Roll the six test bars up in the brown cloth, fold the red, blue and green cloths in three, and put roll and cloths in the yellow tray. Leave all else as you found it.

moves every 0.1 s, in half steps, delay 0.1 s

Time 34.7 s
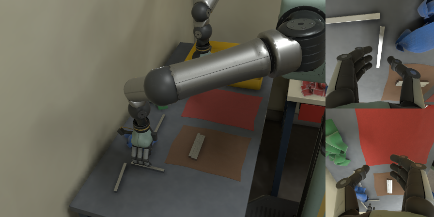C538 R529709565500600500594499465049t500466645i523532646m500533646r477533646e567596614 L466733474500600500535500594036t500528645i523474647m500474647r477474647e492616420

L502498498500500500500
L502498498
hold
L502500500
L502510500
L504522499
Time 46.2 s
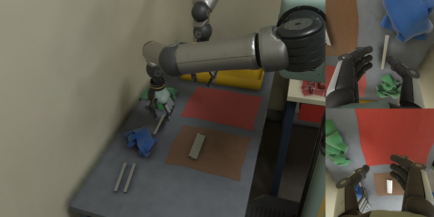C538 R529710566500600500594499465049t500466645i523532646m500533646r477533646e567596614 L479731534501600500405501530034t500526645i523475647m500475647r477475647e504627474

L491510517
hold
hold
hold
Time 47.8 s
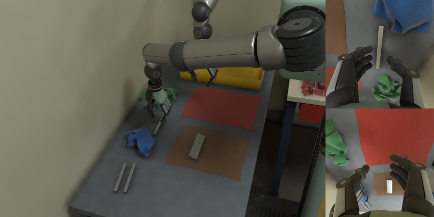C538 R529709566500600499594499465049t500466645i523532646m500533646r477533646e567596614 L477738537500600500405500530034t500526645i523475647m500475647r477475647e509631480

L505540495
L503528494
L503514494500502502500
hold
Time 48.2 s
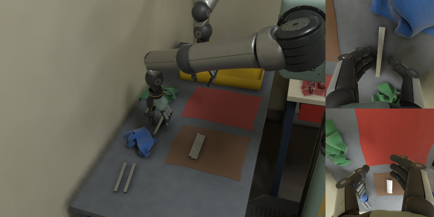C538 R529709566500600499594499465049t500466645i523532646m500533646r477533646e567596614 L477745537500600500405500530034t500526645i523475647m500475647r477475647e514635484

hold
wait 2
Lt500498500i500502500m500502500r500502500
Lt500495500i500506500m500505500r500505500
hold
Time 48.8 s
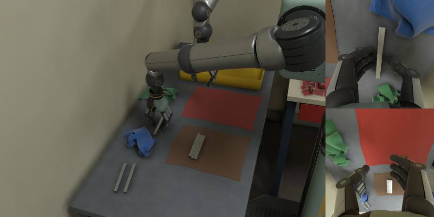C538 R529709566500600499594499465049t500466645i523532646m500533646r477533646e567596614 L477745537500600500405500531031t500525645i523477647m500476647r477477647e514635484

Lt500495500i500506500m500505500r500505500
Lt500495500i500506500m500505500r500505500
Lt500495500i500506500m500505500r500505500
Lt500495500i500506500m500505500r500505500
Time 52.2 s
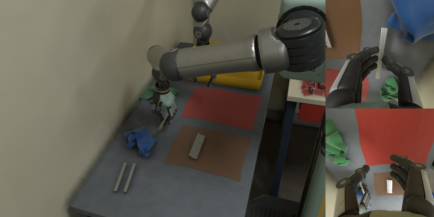C538 R529709565500600499594499465049t500466645i523532646m500533646r477533646e567596614 L488731526499600500405499530007t500514645i523490647m500489647r477488647e498628460

L521478422500496498500
L498488416500496498500
L478496413500496500500
L470500412500496500500
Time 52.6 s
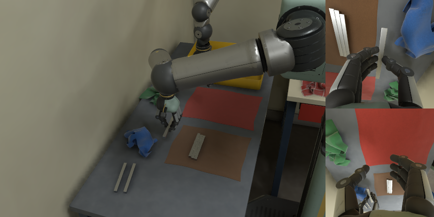C538 R529709566500600499594499465049t500466645i523532646m500533646r477533646e567596614 L488728509499600500404499527007t500514645i523490647m500489647r477488647e494627442

L470498412500496498500
L470498412
L470498412498496500500
L470498412498496500500
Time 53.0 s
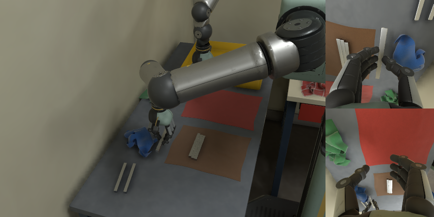C538 R529709565500600499594499465049t500466645i523532646m500533646r477533646e567596614 L481728490500600500403500524007t500514645i523490647m500489647r477488647e493625425

L470498412500496500500
L470500414500496500500
L468502413500496500500
L458514426500496500500
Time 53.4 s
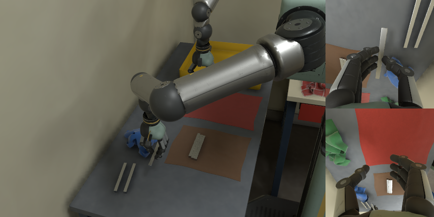C538 R529709565500600500594499465049t500466645i523532646m500533646r477533646e567596614 L472729470500600500402500521007t500514645i523490647m500489647r477488647e496623410

L449532443500496500500
L443546454500496502500
L444552462500496502500
L464552476
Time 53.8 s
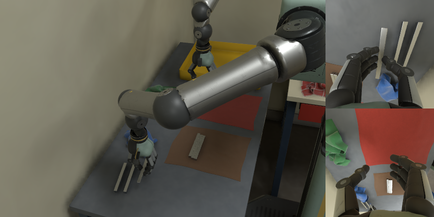C538 R529709565500600500594499465049t500466645i523532646m500533646r477533646e567596614 L462738461500600500402500519007t500514645i523490647m500489647r477488647e497626409

L487544492
L500528498
hold
hold
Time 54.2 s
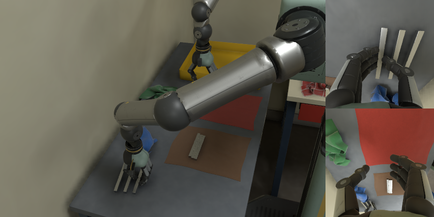C538 R529709565500600500594499465049t500466645i523532646m500533646r477533646e567596614 L460745460500600500402500519007t500514645i523490647m500489647r477488647e497630411

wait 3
L502498500
L501498504
hold
hold
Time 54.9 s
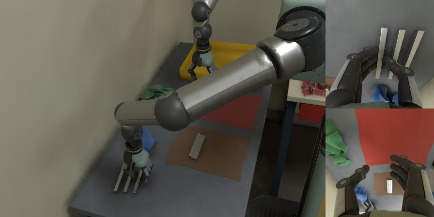C538 R529709565500600500594499465049t500466645i523532646m500533646r477533646e567596614 L459745460499600500402499519007t500514645i523490647m500489647r477488647e497630412

hold
Lt500492497i500506498m500505498r500505498
Lt500499500i500501500m500501500r500501500
Lt500501500i500499500m500499500r500499500
hold
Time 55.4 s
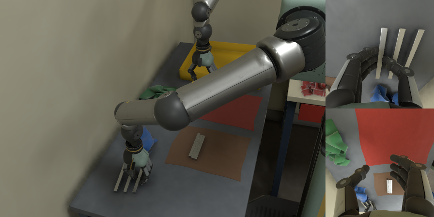C538 R529709565500600500594499465049t500466645i523532646m500533646r477533646e567596614 L459745460499600500402500519009t500515645i523490647m500489647r477488647e497630412

Lt500500499i500499500m500499500r500499500
Lt500501500i500499500m500499500r500499500
Lt500505500i500495500m500495500r500495500
Lt500506499i500493499m500494499
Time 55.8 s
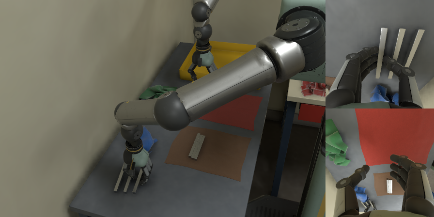C538 R529709565500600500594499465049t500466645i523532646m500533646r477533646e567596614 L459745460499600500402500519013t500517645i523487647m500486647r477486647e497630412

hold
Lt500501500m500497500
hold
hold
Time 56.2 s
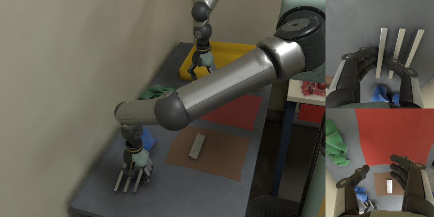C538 R529709565500600500594499465049t500466645i523532646m500533646r477533646e567596614 L459745460499600500402499519021t500520645i523481647m500481647r477482647e497630412

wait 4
L502492500t500503500i500497500m500497500r500496499
L502486500t500507500i500493500m500494500r500493499
L502482498t500510500i500490500m500490500r500490500
L502484498t500512500i500489500m500489500r500489500
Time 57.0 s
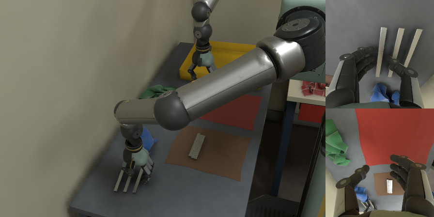C538 R529709565500600500594499465049t500466645i523532646m500533646r477533646e567596614 L459742460499600500402499519034t500527645i523474647m500475647r477475647e497629411

L502484500t500512500i500488500m500488500r500488500
L500484502t500513500i500488500m500488500r500488500
L496486501t500513500i500488500m500488500r500488500
L494490501t500513500i500488500m500488500r500488500
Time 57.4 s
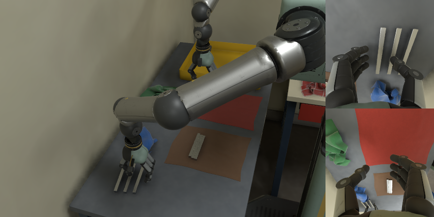C538 R529709565500600500594499465049t500466645i523532646m500533646r477533646e567596614 L459740460499600500402499518058t500538645i523462647m500462647r477463647e497627410

L491494503t500513500i500488500m500488500r500488500
L489496504t500513500i500488500m500488500r500488500
L487498504t500513500i500488500m500488500r500488500
L488498502t500512500i500489500m500489500r500489500
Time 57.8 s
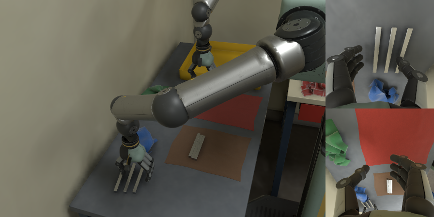C538 R529709565500600500594499465049t500466645i523532646m500533646r477533646e567596614 L456739461500600500402500519087t500553645i523448647m500448647r477448647e496627413

L488498502
L488498502
L488498502
L488498502
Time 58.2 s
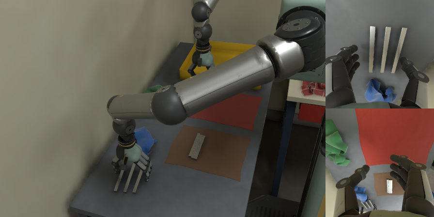C538 R529709565500600500594499465049t500466645i523532646m500533646r477533646e567596614 L452739461500600500402500519101t500560646i523441647m500441647r477441647e496627415

L488498502
L489498502
L493496503
hold
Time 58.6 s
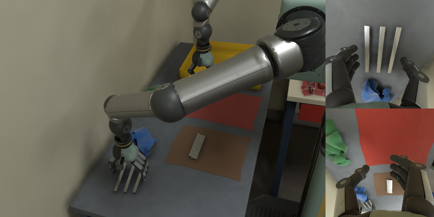C538 R529709565500600500594499465049t500466645i523532646m500533646r477533646e567596614 L450739462500600500402500519102t500561645i523441647m500441647r477441647e495627418

L502498498
hold
hold
hold
L502512498
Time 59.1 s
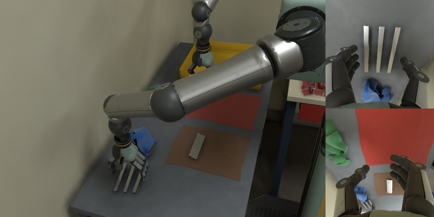C538 R529709565500600500594499465049t500466645i523532646m500533646r477533646e567596614 L450739462499600500402499519102t500561645i523441647m500441647r477441647e495627418

L502524498500502500500
L504526499
L504518501
L502508500
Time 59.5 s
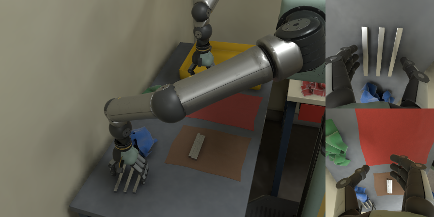C538 R529709565500600500594499465049t500466645i523532646m500533646r477533646e567596614 L450744462500600500402500519102t500561645i523441647m500441647r477441647e496630420

hold
L502498498
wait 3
Lt500496500i500502500m500502500r500503500
Lt500492500i500506500m500506500r500506500
Lt500489500i500509500m500509500r500509500
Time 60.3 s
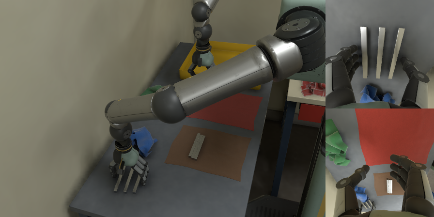C538 R529709565500600500594499465049t500466645i523532646m500533646r477533646e567596614 L450745462500600500402500519099t500559645i523442647m500442647r477443647e496631420

Lt500490500i500511500m500511500r500511500
Li500511500m500511500r500511500
Lt500495500i500511500m500511500r500511500
Lt500495500i500511500m500511500r500512500
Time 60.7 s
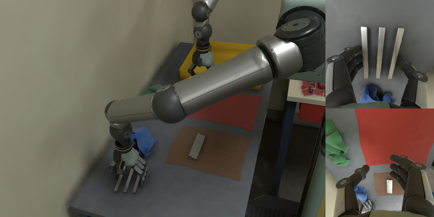C538 R529709565500600500594499465049t500466645i523532646m500533646r477533646e567596614 L450745462500600500402500519078t500550646i523454647m500454647r477454647e496631420

Lt500494500i500512500m500511500r500512500
Lt500492500i500512500m500512500r500512500
Lt500491500i500512500m500512500r500512500
Lt500491500i500512500m500512500r500512500
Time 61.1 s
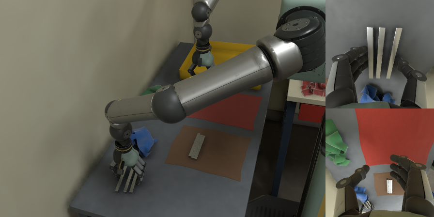C538 R529709565500600500594499465049t500466645i523532646m500533646r477533646e567596614 L450745462500600500402500519056t500542646i523469647m500469647r477469647e496631420

Lt500490500i500511500m500511500r500507500
Lt500489499i500506499m500506499r500506499
Lt500488499i500505499m500505499r500504499
Lt500487500
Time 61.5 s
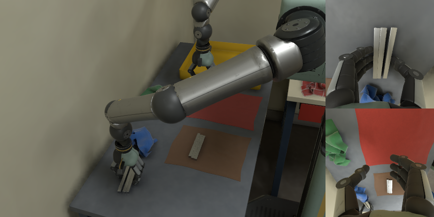C538 R529709565500600500594499465049t500466645i523532646m500533646r477533646e567596614 L450745462500600500402500519037t500533645i523478647m500478647r477477647e496631420

Lt500496499i500503500m500503500r500502500
Lt500493498i500506499m500507499r500505499
Lt500487495i500510497m500511497r500509497
Lt500485495i500510497r500509497
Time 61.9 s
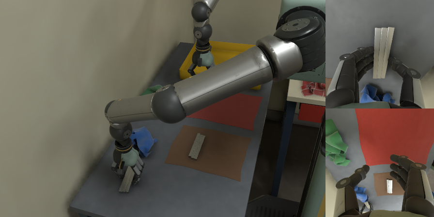C538 R529709565500600500594499465049t500466645i523532646m500533646r477533646e567596614 L450745462500600500402500519032t500529645i523480647m500480647r477479646e496631420

Lt500483494i500511497m500511496r500510497
Lm500511497r500509498
hold
Lt500483495i500510497
hold
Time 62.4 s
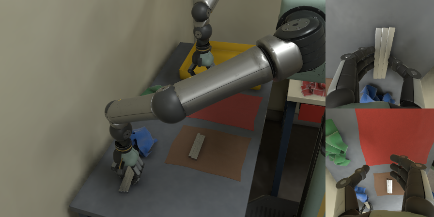C538 R529709565500600500594499465049t500466645i523532646m500533646r477533646e567596614 L450745462500600500402500519031t500529645i523481646m500481647r477480646e496631420

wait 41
Lm500511496
hold
hold
hold
hold
hold
hold
hold
hold
hold
L506482499
L512466498
L527452498
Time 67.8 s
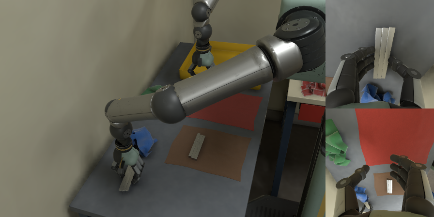C538 R529709565500600500594499465049t500466645i523532646m500533646r477533646e567596614 L452741462499600500402499519030t500529645i523481646m500481647r477480646e496629417

L544452501500502500500
L562462506500504500500
L573478510500506500500
L579488511
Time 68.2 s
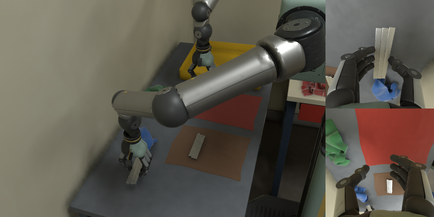C538 R529709565500600500594499465049t500466645i523532646m500533646r477533646e567596614 L465734463499600500403499522030t500529645i523481646m500481647r477480646e497625408

L579488513500504498500
L577488515500506498500
L576490519500506500500
L572494530500506500500
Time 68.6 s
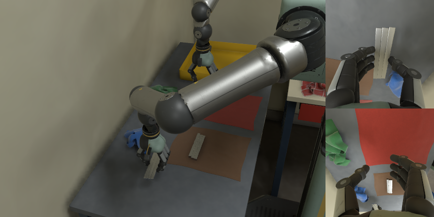C538 R529709565500600500594499465049t500466645i523532646m500533646r477533646e567596614 L481732467499600500403499526030t500529645i523481646m500481647r477480646e499626404

L566498544t500484496
L560500551500504500500e489510539
L560500553500504500500
L558498552500504500500t500483495
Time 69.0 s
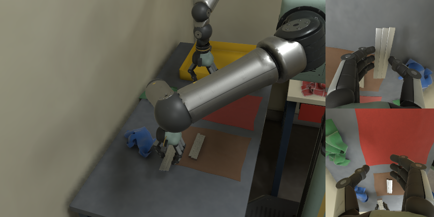C538 R529709565500600500594499465049t500466645i523532646m500533646r477533646e567596614 L494733477499600500404499529031t500530645i523481646m500481646r477481646e497628410

L560500551500504500500
L562500551500504500500
L560500551500504500500
L560500553500504498500
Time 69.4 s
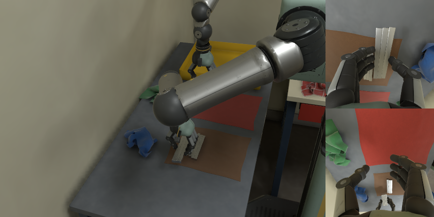C538 R529709565500600500594499465049t500466645i523532646m500533646r477533646e567596614 L505733487499600500405499532031t500530645i523481646m500481646r477481646e496632421

L558502550500504500500e495504564
L557508548500504500500e495498568
L550516543e500506561
L531528523
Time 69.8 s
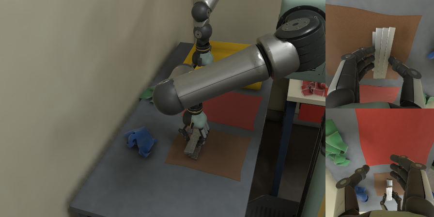C538 R529710566500600500594499465049t500466645i523532646m500533646r477533646e567596614 L517735498500600500406500534031t500530645i523481646m500481646r477481646e496634434

L511530506
L500520498
hold
hold
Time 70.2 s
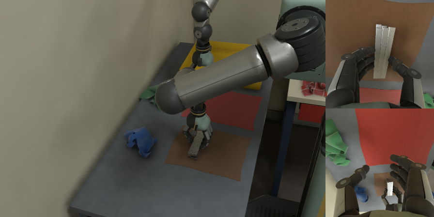C538 R529709565500600500594499465049t500466645i523532646m500533646r477533646e567596614 L518740499500600500406500534031t500530645i523481646m500481646r477481646e497637436

hold
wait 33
L502498498
L502502498
L502504498
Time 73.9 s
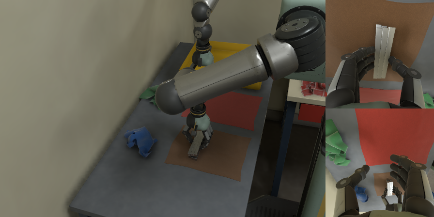C538 R529709566500600500594499465049t500466645i523532646m500533646r477533646e567596614 L518740499500600500406500534031t500530645i523481646m500481646r477481646e497637436

L502506498
L504506499
hold
hold
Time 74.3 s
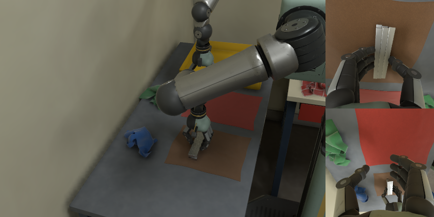C538 R529709565500600500594499465049t500466645i523532646m500533646r477533646e567596614 L518742499500600500406500534031t500530645i523482646m500481646r477481646e497638436

Lm500510497
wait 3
L501500496
hold
hold
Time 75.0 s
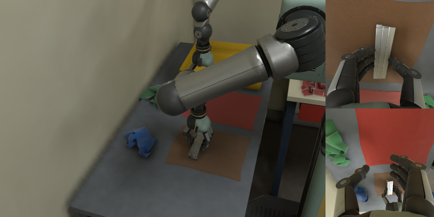C538 R529709566500600499594499465049t500466645i523532646m500533646r477533646e567596614 L518742499500600500406500534031t500530645i523481646m500481646r477481646e497638436

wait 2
Lt500490498i500505499m500506499r500505499
Lt500499500i500501500m500501500r500501500
Lt500501500i500499500m500499500r500499500
hold
Lt500500499i500499500m500499500r500499500
Lt500501500i500499500m500499500r500498500
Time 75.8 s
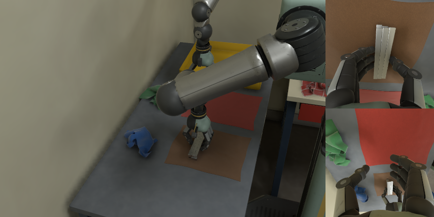C538 R529709566500600499594499465049t500466645i523532646m500533646r477533646e567596614 L518742499500600500406500534034t500532645i523480647m500480647r477479646e497638436

Lt500504500i500495500m500495500r500495500
Lt500505500i500492500m500492500r500492500
Lt500504500i500491500m500492500r500492500
Lt500501500m500494500
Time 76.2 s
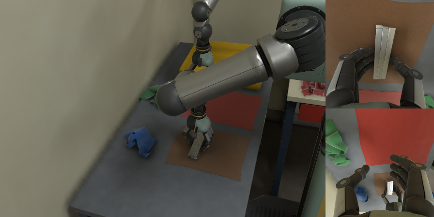C538 R529709565500600499594499465049t500466645i523532646m500533646r477533646e567596614 L518742499500600500406500534043t500535645i523475647m500475647r477474647e498638436

Lt500499500
Lt500497500
Lt500497500
Lt500497500
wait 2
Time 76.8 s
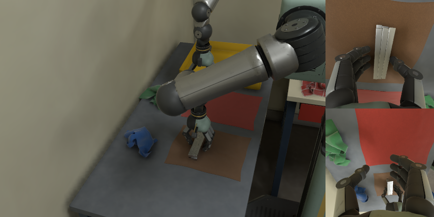C538 R529709566500600500594499465049t500466645i523532646m500533646r477533646e567596614 L518742499500600500406500534045t500533645i523470647m500470647r477470647e498638436

R487510471 L501480496
R471522446 L499462492t500499500
R462528435502498502500 L498456489
R464526439 L498460488
